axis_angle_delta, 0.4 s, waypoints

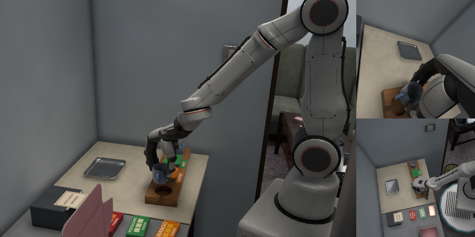R 521 63 107, 0 -2 -100, 96 -28 1, 49, tips 21 32 176, 34 102 178, 9 102 178, -15 61 79, -31 60 72. Base. Camera -96 914 708, 51 -78 -37, -83 -56 4

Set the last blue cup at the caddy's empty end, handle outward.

position: -1.6 0.7 -1.1; rotation: 0.10 0.48 0.87 2.3; gripper: 3.4; thumb: 0.0 1.1 -0.2; index: -0.2 -0.7 -0.1; middle: 0.0 -0.4 -0.1; ring: 0.0 0.1 0.0; little: 0.1 0.0 0.0
base: 0.0 0.0 0.0
